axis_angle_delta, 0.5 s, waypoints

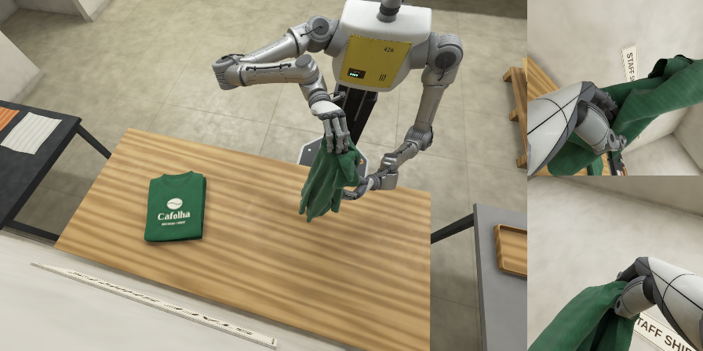R 635 -63 600, 78 39 -50, 45 22 87, 2, tips 18 47 132, 27 65 137, 8 65 138, -12 54 132. L 586 -23 331, -5 -94 33, -100 6 1, 41, tips 14 -22 134, 24 -79 136, 7 -79 135, -11 -79 131. Base. Camera 1064 -110 1220, -42 -19 -89, -30 95 -6

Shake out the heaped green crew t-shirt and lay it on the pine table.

right position: 0.0 0.1 0.0; rotation: 0.14 -0.51 -0.85 0.3; gripper: 0.0; thumb: 0.4 3.3 -1.9; index: -0.6 -2.8 -1.3; middle: -0.3 -1.9 -0.9; ring: 0.0 -0.1 0.0
left position: -0.1 -1.1 0.4; rotation: 0.10 -0.12 0.99 0.1; thumb: 0.0 0.0 0.0; index: 0.0 0.0 0.0; middle: 0.0 0.1 0.0; ring: 0.0 0.0 0.0
base: 0.0 0.0 0.0
